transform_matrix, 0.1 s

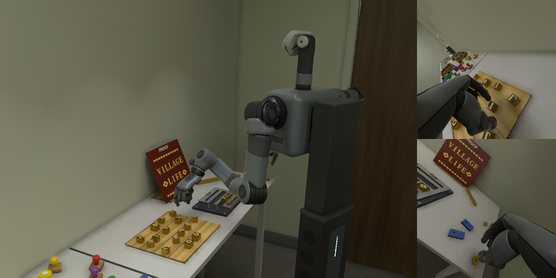R 458 -313 926, 2 0 -100, 92 40 2, 16, tips 17 31 124, 25 63 125, 6 63 125, -13 41 67. L 389 339 890, 2 3 -100, 5 -100 -3, 20, tips 17 -21 123, 26 -72 125, 6 -44 75, -13 -40 66. Base. Camera -853 1256 1613, 73 -62 -27, -64 -77 2
right matrix: -0.402 0.915 0.019 0.458 0.916 0.402 -0.001 -0.313 -0.008 0.017 -1.000 0.926; gripper: 0.016; thumb: 0.017 0.031 0.124; index: 0.025 0.063 0.125; middle: 0.006 0.063 0.125; ring: -0.013 0.041 0.067
left matrix: 0.999 0.051 0.017 0.389 0.051 -0.998 0.028 0.339 0.018 -0.027 -0.999 0.890; gripper: 0.020; thumb: 0.017 -0.021 0.123; index: 0.026 -0.072 0.125; middle: 0.006 -0.044 0.075; ring: -0.013 -0.040 0.066
base: 0.000 0.000 0.000

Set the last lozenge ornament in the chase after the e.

right ring: -0.013 0.040 0.066
left matrix: 0.970 0.241 0.010 0.387 0.240 -0.970 0.039 0.392 0.019 -0.036 -0.999 0.892; thumb: 0.016 -0.021 0.124; index: 0.025 -0.071 0.125; ring: -0.013 -0.041 0.066
